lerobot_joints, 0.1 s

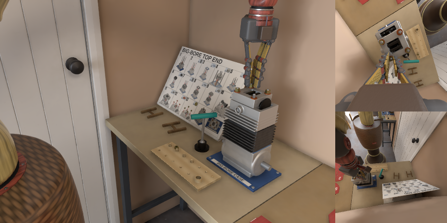R joints 18 35 20 62 0 63 114, 723 -229 284, 0 0 -100, -74 68 0, 12. Torso joints 269. Base. Camera -58 -507 562, 71 54 -44, 61 -79 0
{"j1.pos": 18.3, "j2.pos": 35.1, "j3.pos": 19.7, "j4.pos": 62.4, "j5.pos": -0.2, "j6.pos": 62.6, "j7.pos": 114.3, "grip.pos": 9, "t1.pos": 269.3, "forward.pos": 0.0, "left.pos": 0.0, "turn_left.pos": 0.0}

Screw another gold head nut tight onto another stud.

{"j1.pos": 18.3, "j2.pos": 35.2, "j3.pos": 19.7, "j4.pos": 62.4, "j5.pos": 0.0, "j6.pos": 62.7, "j7.pos": 136.2, "grip.pos": 17, "t1.pos": 269.3, "forward.pos": 0.0, "left.pos": 0.0, "turn_left.pos": 0.0}
